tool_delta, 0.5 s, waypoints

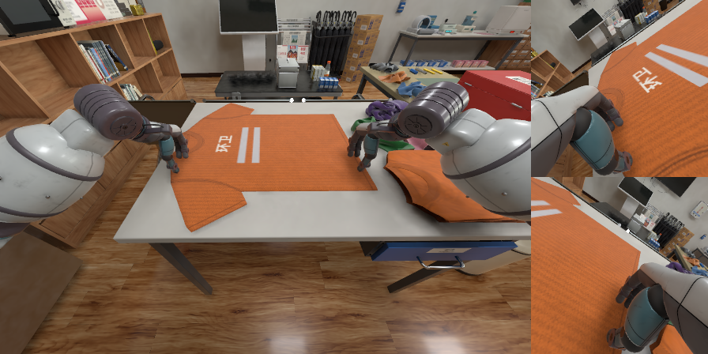R 309 384 458, 0 100 0, 0 0 100, 52, tips 21 22 153, 30 94 155, 6 94 154. L -292 389 456, 0 100 -1, 0 -1 -100, 53, tips 21 -21 153, 30 -94 155, 6 -94 154. Base. Head 0 46. Camera 1218, 0 72 70, 100 0 0

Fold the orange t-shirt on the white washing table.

R500500507500500500501t500500500i500501500m500500500 L500500509500500500499t500500500i500499500m500500500 B500500500
